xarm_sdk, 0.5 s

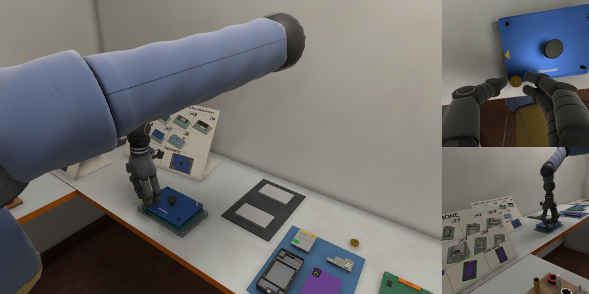R 578 -73 65, 0 0 -100, -39 -92 0, 32, tips 0 -28 176, 15 27 178, -15 27 178. Base. Camera -61 -608 695, 82 34 -47, 40 -91 4
arm.set_servo_cartesian([577.8, -72.9, 65.2, 179.8, -0.2, -23.0])
arm.set_gripper_position(177)
arm.move_thumb(0.0, -27.6, 176.4)
arm.move_index(15.2, 26.6, 177.6)
arm.move_middle(-15.2, 26.5, 177.9)
base.move(0.0, 0.0, 0.0)

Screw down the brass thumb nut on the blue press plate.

arm.set_servo_cartesian([577.3, -72.5, 62.1, 179.9, -0.1, 1.4])
arm.set_gripper_position(178)
arm.move_thumb(0.0, -27.4, 176.3)
arm.move_index(15.2, 26.7, 177.5)
arm.move_middle(-15.2, 26.9, 178.0)
